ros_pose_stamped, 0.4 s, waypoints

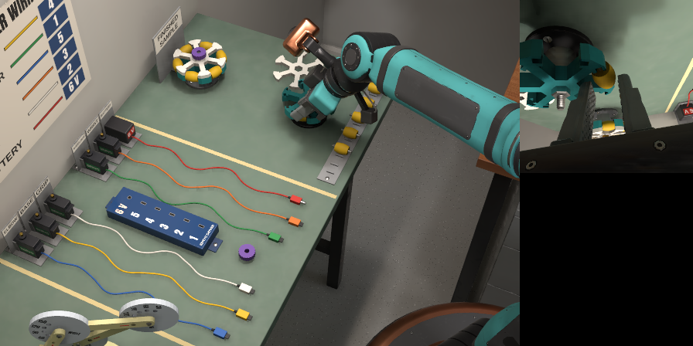R 570 -104 63, 55 12 -82, -22 97 0, 24. Camera -41 738 1164, 41 -47 -78, -78 -63 -2
pose: {position: {x: 0.5697, y: -0.1040, z: 0.0628}, orientation: {x: -0.107, y: 0.949, z: 0.032, w: 0.295}}
gripper: {position: 0.0245}

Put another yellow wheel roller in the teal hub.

pose: {position: {x: 0.5281, y: -0.1052, z: 0.0757}, orientation: {x: -0.108, y: 0.949, z: 0.032, w: 0.296}}
